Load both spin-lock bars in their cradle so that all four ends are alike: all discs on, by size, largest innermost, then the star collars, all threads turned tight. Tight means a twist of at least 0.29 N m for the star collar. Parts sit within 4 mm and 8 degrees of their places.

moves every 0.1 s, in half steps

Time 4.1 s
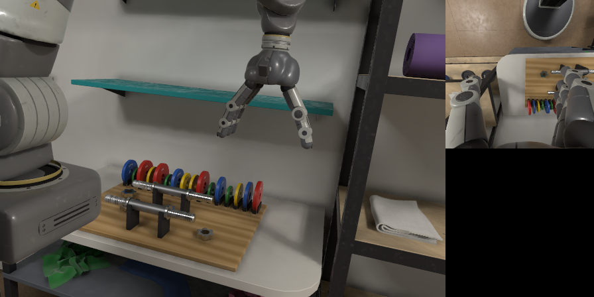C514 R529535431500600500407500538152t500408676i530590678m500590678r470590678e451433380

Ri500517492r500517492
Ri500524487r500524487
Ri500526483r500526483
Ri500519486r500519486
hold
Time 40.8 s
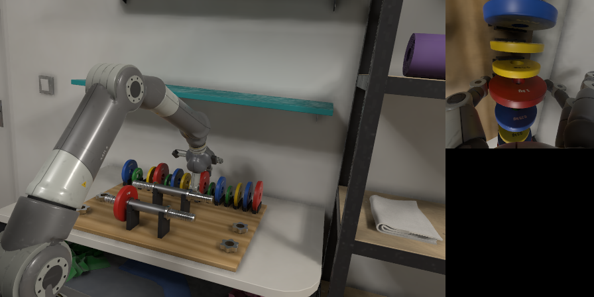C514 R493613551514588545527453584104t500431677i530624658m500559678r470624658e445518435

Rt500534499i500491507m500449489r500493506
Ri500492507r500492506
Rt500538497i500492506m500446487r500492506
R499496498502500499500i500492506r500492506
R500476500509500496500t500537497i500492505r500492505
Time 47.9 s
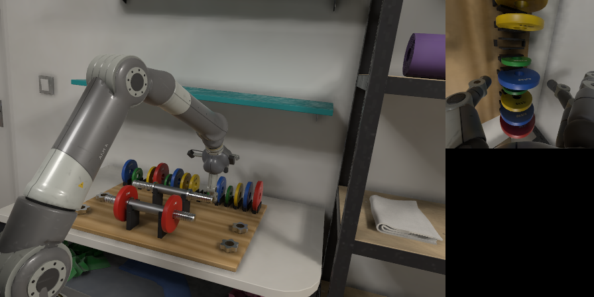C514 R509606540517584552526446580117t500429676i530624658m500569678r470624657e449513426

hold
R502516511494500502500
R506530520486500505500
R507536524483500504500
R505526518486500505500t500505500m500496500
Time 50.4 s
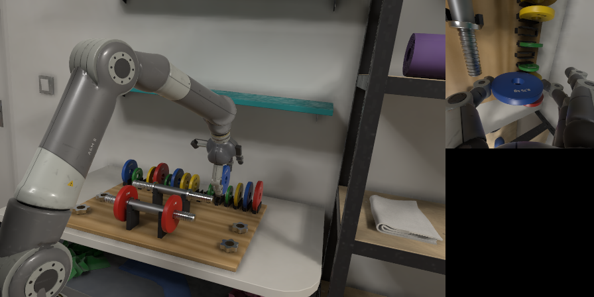C514 R512595519514589544527454584092t500437676i530596675m500552678r470598675e446507414

R496494399491500504500r500497501
R487506400488500504500
R482514403488500504500
R479518405491500504500
R476522405491500504500
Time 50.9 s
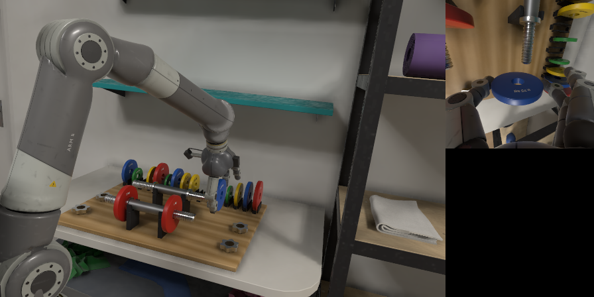C514 R508599492512592537529461588092t500437676i530595676m500552678r470595676e438501399

R471524406488500504500
R469526409488500504500
R471524416488500504500
R472522424488500504500
R470516450491500504500
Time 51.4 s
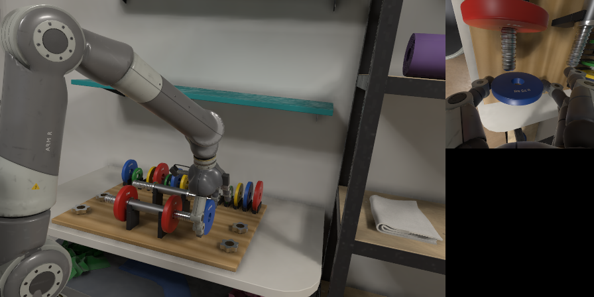C514 R499607469509596528530470591092t500437676i530595676m500552678r470595676e430498387

R468506478
R477500494
R490496500
hold
R500496500498500501500
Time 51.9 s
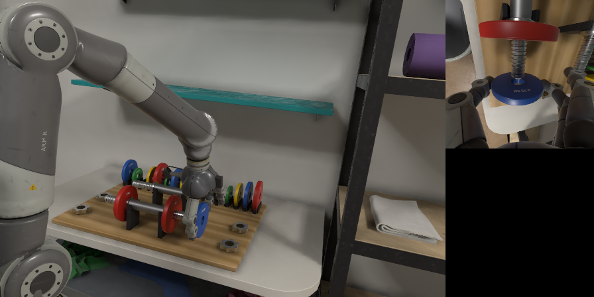C514 R496608468509596527530472591092t500437676i530595676m500552678r470595676e428498385

hold
hold
R489496502
R478496508
R470494509
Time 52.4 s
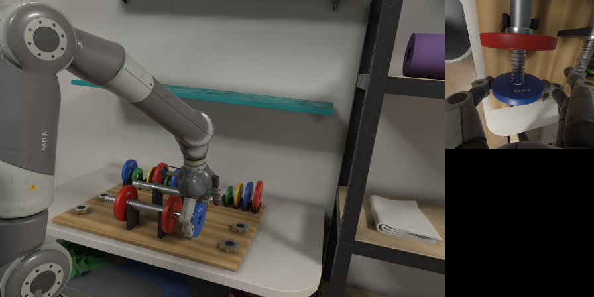C514 R492608469508596526530472591092t500437676i530595676m500552678r470595676e428498385

R465494509
R454494515
R448496516
R454496515
R465500512t500528498m500460491
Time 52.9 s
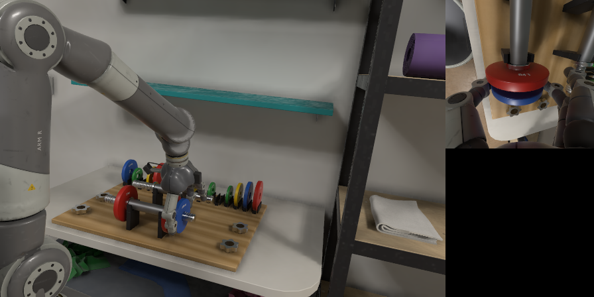C514 R481608473509596526530472591092t500437676i530595676m500552678r470595676e425498382

R478500508t500510500m500486499
R486498505t500499500m500501500
Rt500498500m500502500
Rt500498500m500503500
Rt500497500m500504500
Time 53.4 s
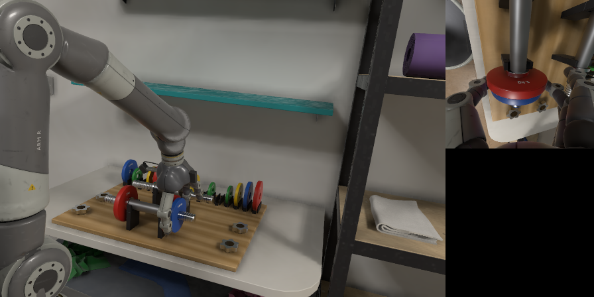C514 R478608474509596526530472591099t500433676i530595676m500555678r470595676e424498381

Rt500491500i500514493m500516500r500514492
Rt500489500i500517491r500517491
Rt500492500i500516490m500509500r500517490
Rt500498500i500516489r500514490
Rt500503500i500513490r500513490
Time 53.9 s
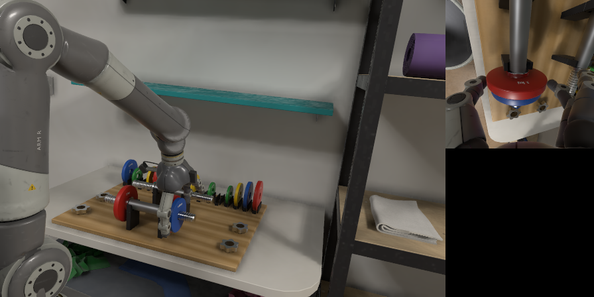C514 R478608474508596526530472591122t500423676i530618662m500569678r470617663e424498381

R502502499t500506500i500509493m500499500
Rt500506500i500503497
Ri500505496r500502498
hold
Ri500503497r500501499
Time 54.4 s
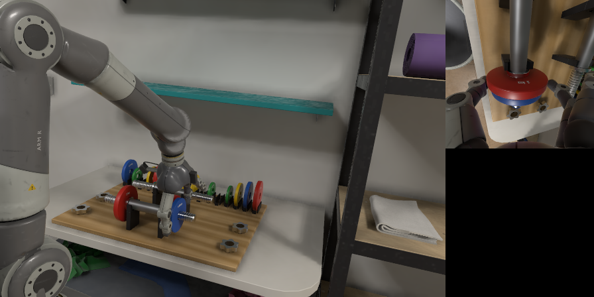C514 R478608474508596526530472591116t500429676i530625657m500568678r470624657e424498382

hold
R502486496t500499500m500501500
R505464489
R500440490503500498500
R490420507508500497500
